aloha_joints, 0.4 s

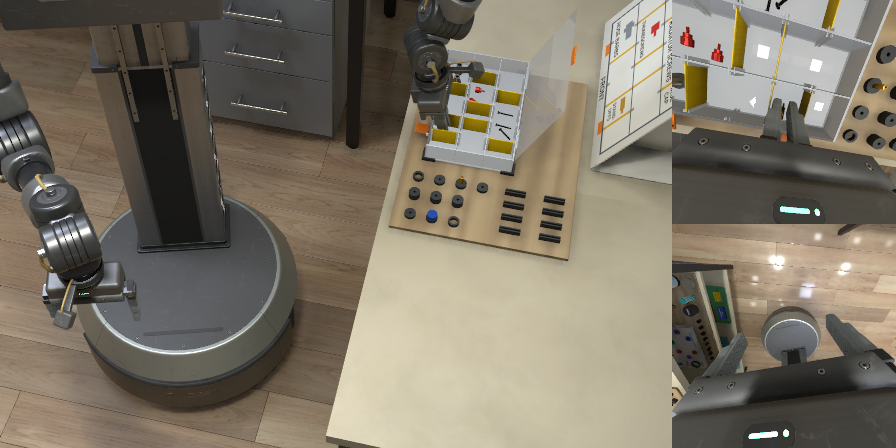R joints 25 -10 -26 86 7 -113 21, 519 -52 157, 0 0 -100, 0 -100 0, 110. L joints 3 85 -101 110 15 -38 -23, 63 585 37, 8 24 -97, 95 -30 0, 9. Torso joints 890. Base. Camera 1341 258 1554, -57 5 -82, 8 100 1
[0.056, 1.480, -1.760, 1.912, 0.256, -0.668, -0.404, 0.08, 0.439, -0.169, -0.446, 1.509, 0.116, -1.979, 0.366, 1.00, 0.890, 0.000, 0.000, 0.000]

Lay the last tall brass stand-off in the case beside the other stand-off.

[0.058, 1.564, -1.750, 2.010, 0.249, -0.681, -0.421, 0.09, 0.440, -0.169, -0.445, 1.509, 0.116, -1.979, 0.365, 1.00, 0.890, 0.000, 0.000, 0.000]
